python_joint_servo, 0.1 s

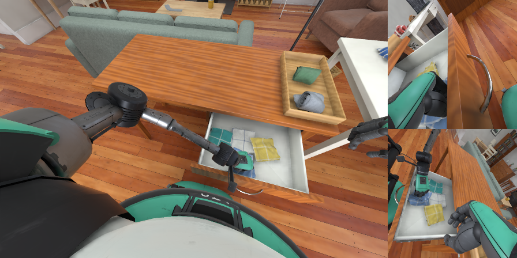R joints 36 115 -47 119 139 -48 -72, 352 -378 935, -1 -4 -100, 48 87 -3, 23, tips 15 28 124, 21 66 126, 4 66 126, -12 66 121, -27 68 110. L joints 68 14 -115 97 27 -34 44, 292 -130 659, -1 0 -100, -31 95 0, 0, tips 11 -40 124, 19 -48 125, 4 -49 125, -13 -47 122, -28 -49 109. Torso joints 243. Base. Head 15 54. Camera 122 19 1277, 46 15 -87, 26 -97 -3
right.servo_j([0.624, 2.009, -0.825, 2.073, 2.427, -0.836, -1.249])
right.gripper.move(0.023)
right.move_thumb(0.015, 0.028, 0.124)
right.move_index(0.021, 0.066, 0.126)
right.move_middle(0.004, 0.066, 0.126)
right.move_ring(-0.012, 0.066, 0.121)
right.move_little(-0.027, 0.068, 0.110)
left.servo_j([1.179, 0.244, -2.010, 1.693, 0.472, -0.595, 0.770])
left.gripper.move(0.000)
left.move_thumb(0.011, -0.040, 0.124)
left.move_index(0.019, -0.048, 0.125)
left.move_middle(0.004, -0.049, 0.125)
left.move_ring(-0.013, -0.047, 0.122)
left.move_little(-0.028, -0.049, 0.109)
torso.move(0.243)
base.move(0.000, 0.000, 0.000)
head.move(0.263, 0.942)

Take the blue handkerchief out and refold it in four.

right.servo_j([0.624, 2.007, -0.824, 2.071, 2.426, -0.837, -1.249])
right.move_thumb(0.015, 0.027, 0.124)
right.move_index(0.021, 0.067, 0.126)
right.move_middle(0.004, 0.066, 0.125)
right.move_little(-0.027, 0.068, 0.109)
left.servo_j([1.176, 0.244, -2.013, 1.685, 0.473, -0.589, 0.769])
left.move_thumb(0.018, -0.066, 0.114)
left.move_index(0.019, -0.034, 0.118)
left.move_middle(0.005, -0.042, 0.122)
left.move_ring(-0.013, -0.048, 0.122)
